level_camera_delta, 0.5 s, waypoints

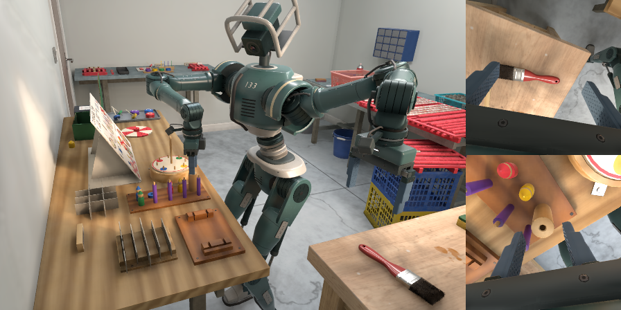R -128 541 1103, 0 100 1, 3 -1 100, 50. L 309 357 625, 0 100 0, -50 0 87, 110. Base. Camera 642, 1 40 91, 100 -3 0

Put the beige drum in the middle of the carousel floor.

R498534499500500500460 L500499501 B500500500
